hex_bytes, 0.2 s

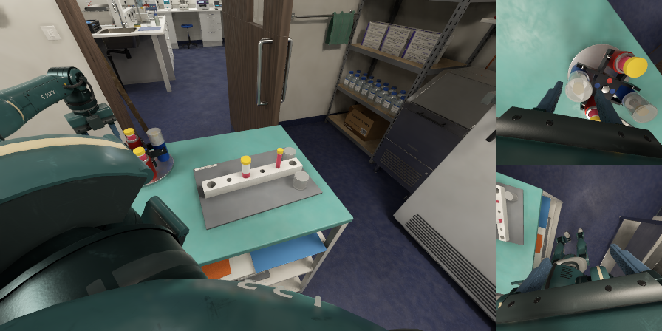R 312 -4 13, 0 100 0, 74 0 -67, 110. L -474 393 530, 0 100 1, 70 -1 71, 61. Base. Head 42 43. Camera 551, 0 68 73, 100 0 0

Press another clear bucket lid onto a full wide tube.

8008008008008008000007728B96F37FB81583A72B800800800800800
